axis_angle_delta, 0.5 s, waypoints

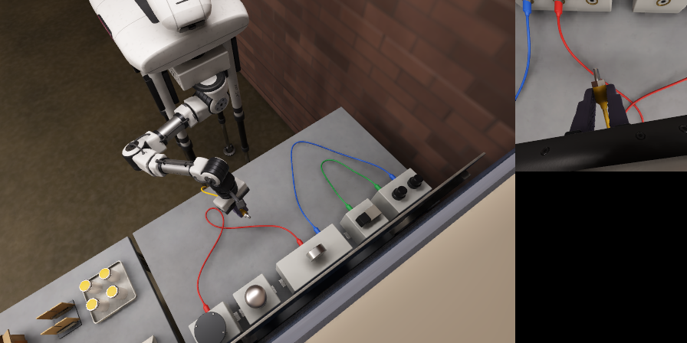R 689 -152 188, 33 11 -94, 28 -96 -1, 17. Base. Camera 1042 -269 1177, -40 22 -89, 55 83 -5

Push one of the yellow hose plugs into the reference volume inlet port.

position: 9.0 -9.0 -9.1; rotation: -0.01 -0.02 -1.00 14.5; gripper: 0.0
base: 0.0 0.0 0.0
